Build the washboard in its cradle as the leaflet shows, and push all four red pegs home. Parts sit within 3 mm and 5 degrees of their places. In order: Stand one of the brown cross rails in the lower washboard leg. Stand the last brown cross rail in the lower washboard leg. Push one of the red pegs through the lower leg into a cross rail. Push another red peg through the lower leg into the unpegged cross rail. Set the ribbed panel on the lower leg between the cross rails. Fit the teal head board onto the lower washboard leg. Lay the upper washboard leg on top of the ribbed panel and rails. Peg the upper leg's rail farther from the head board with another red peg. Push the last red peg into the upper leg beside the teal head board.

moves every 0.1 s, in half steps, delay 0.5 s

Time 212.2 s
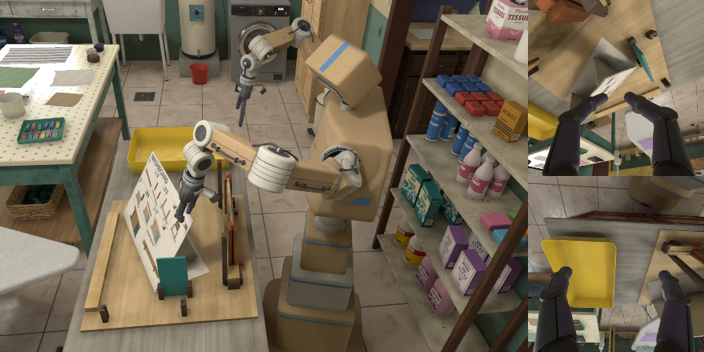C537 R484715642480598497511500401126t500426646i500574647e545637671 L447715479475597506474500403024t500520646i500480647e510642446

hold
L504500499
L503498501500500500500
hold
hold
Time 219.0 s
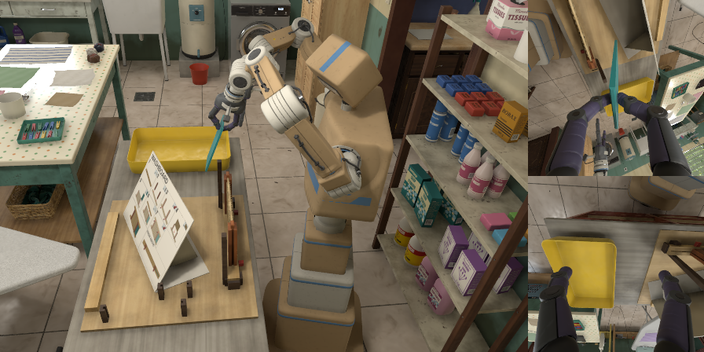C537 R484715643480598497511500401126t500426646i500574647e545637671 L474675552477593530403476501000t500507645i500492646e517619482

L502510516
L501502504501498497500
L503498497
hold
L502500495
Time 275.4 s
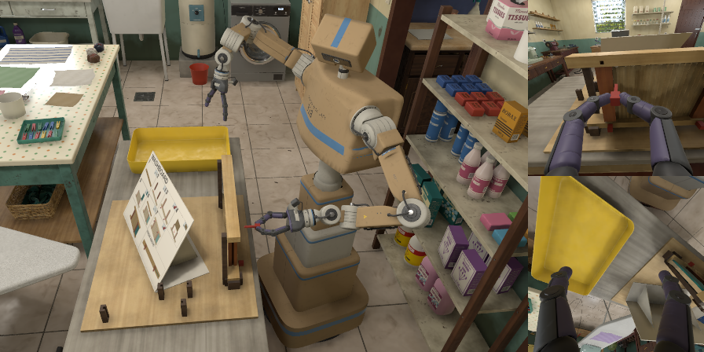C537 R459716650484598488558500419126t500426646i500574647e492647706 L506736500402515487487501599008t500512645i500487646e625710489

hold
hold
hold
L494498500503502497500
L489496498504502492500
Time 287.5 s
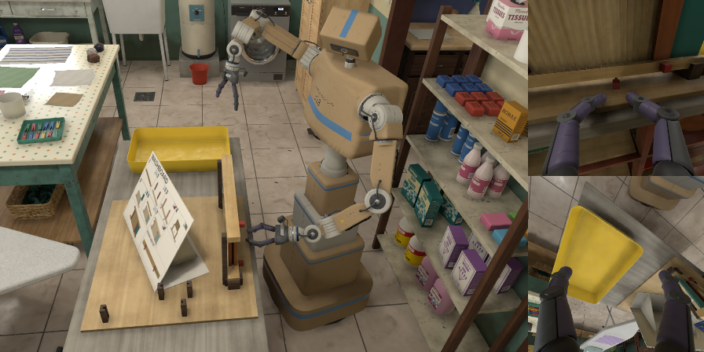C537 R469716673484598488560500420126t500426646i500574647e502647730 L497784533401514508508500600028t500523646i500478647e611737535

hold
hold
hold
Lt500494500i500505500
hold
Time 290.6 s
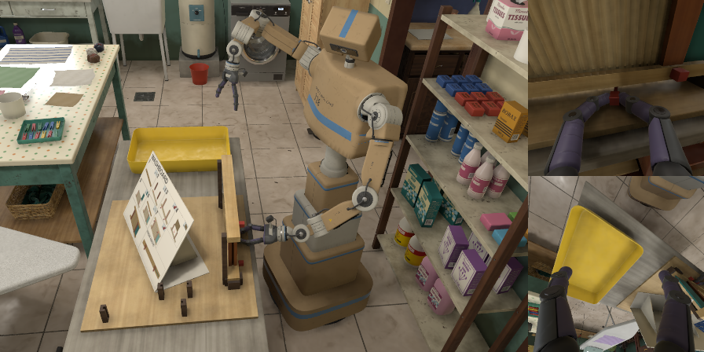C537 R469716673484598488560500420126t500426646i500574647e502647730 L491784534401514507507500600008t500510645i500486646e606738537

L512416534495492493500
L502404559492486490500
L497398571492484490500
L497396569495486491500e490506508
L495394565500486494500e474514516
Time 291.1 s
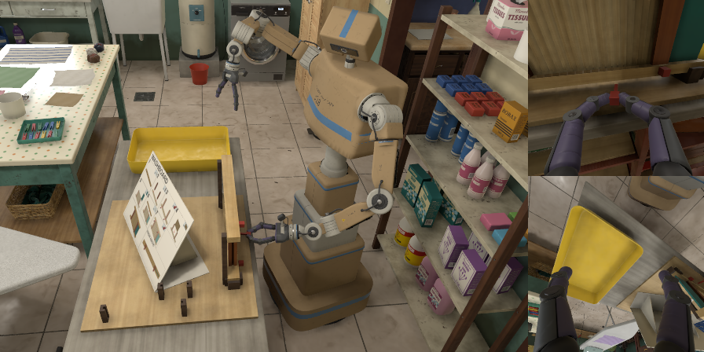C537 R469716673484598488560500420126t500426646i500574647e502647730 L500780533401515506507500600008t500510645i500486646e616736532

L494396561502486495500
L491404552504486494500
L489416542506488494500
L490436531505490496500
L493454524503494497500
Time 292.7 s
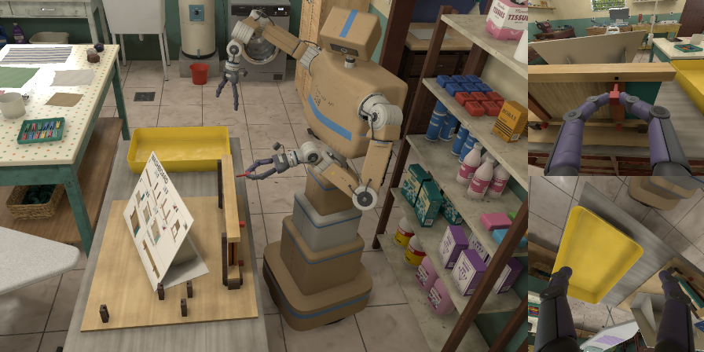C537 R469716674484598488560500420126t500426646i500574647e502647730 L497730560406530484483501599008t500510645i500486646e605742545

L498498501498500513500e504498494
L496498499498500507500
L491498499
L487498500
L487496498
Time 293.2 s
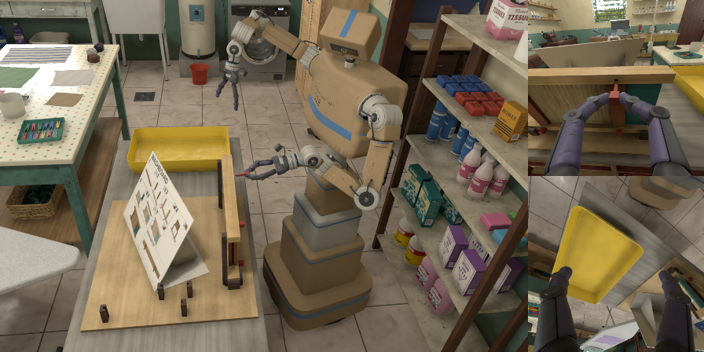C537 R469716674484598488560499420126t500426646i500574647e502647730 L496730560404520482482501598008t500510645i500486646e609743546

L484496497
L482498498
L482498498
L483496500
L482496498
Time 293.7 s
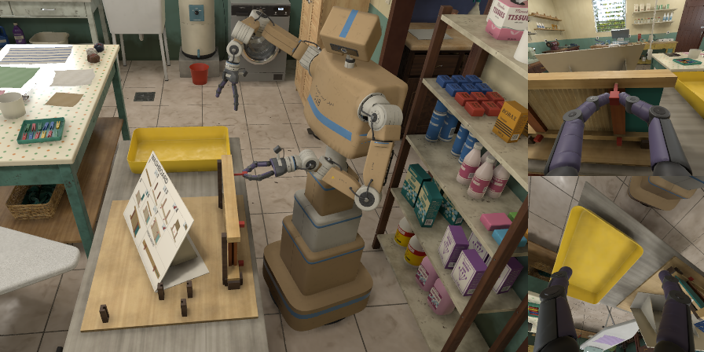C537 R469716674484598488560500420126t500426646i500574647e502647730 L494730560403515482482502598008t500510645i500486646e607743546

L482496498
L489498500
hold
Lt500472483
hold
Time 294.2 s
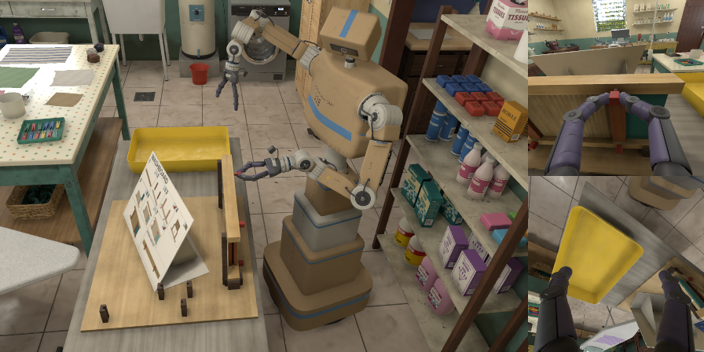C537 R469716674484598488560500420126t500426646i500574647e502647730 L488730559403515482482502598008t500510645i500486646e602742546

hold
Lt500485493i500525488
Lt500499500i500501500
Lt500502500i500498500
Lt500504500i500497500
Lt500508500i500495500
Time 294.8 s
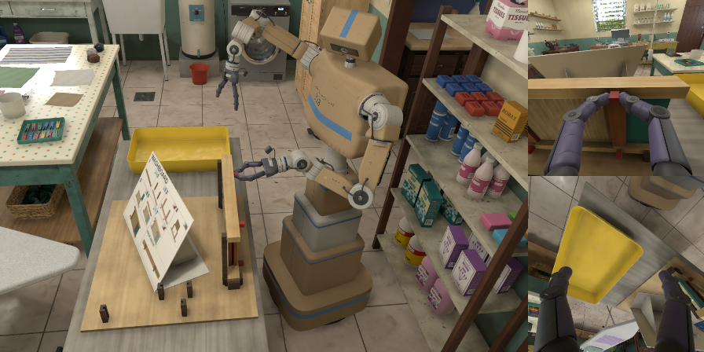C537 R469716674484598488560500420126t500426646i500574647e502647730 L486730559403515482482501598009t500511645i500485646e601742546

Lt500511501i500495500
Lt500512502i500497500
Lt500511502i500499500
L513496502t500520501i500491500
L535492498t500521501
L554496485t500509500
L562510470t500497500e556488461
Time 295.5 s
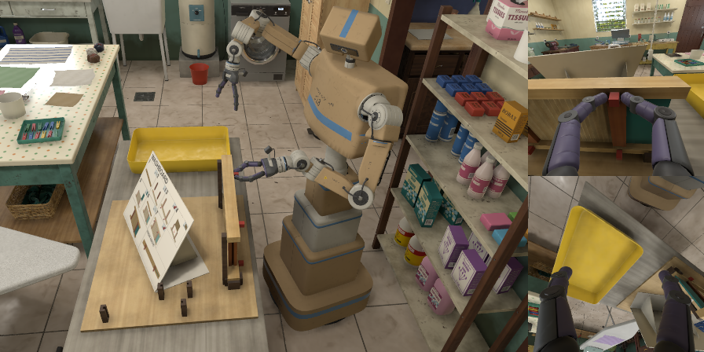C537 R469716673484598488560500420126t500426646i500574647e502647730 L486730559403515482482501598023t500518644i500479647e601742546

L558522459e561478451
L552530454t500495500e561472451
L544530457
L535522467
L524514479
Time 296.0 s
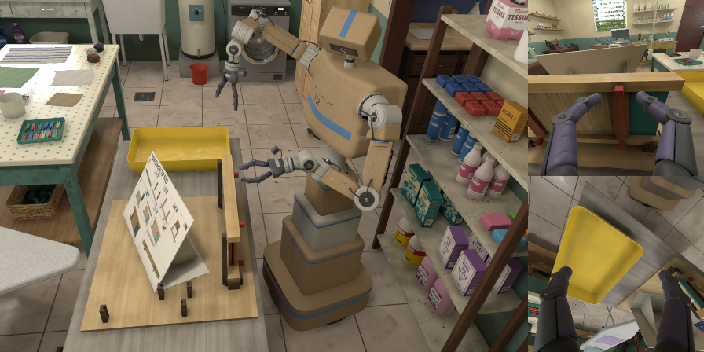C537 R469716674484598488560499420126t500426646i500574647e502647730 L495731556403515482482502598049t500536646i500470647e610741541

L512506492
hold
hold
hold
hold
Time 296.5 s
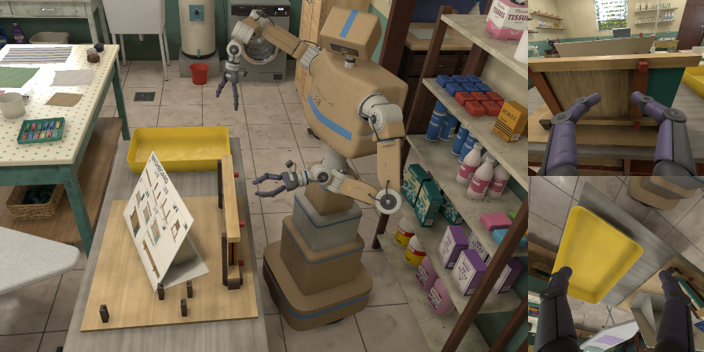C537 R469716673484598488560500420126t500426646i500574647e502647730 L506738547403515482482501598045t500531646i500470647e624735532

hold
hold
hold
hold
hold
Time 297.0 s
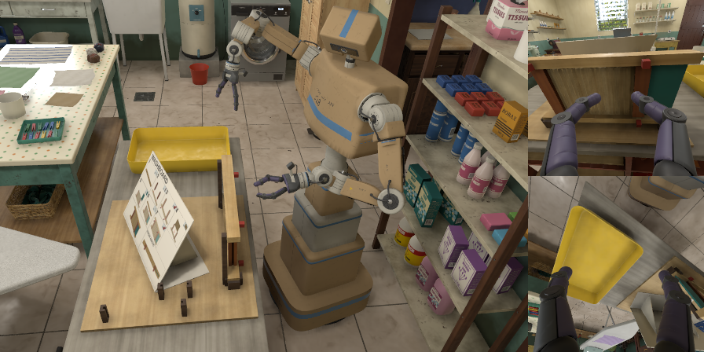C537 R469716673484598488560500420126t500426646i500574647e502647730 L506738546403515482482501598045t500531646i500470647e624735532

hold
hold
hold
hold
hold
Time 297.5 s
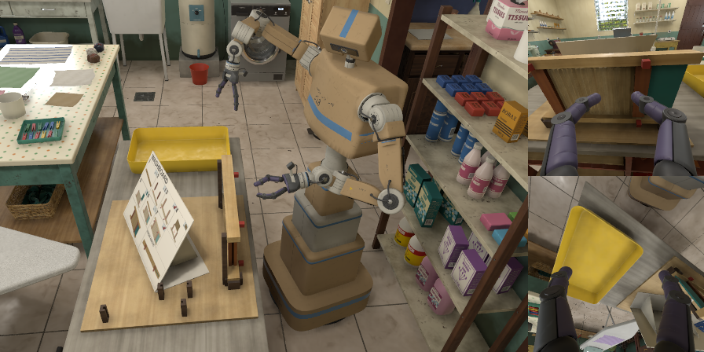C537 R469716673484598488560500420126t500426646i500574647e502647730 L506738546403515482482501598045t500531646i500470647e624735532

done
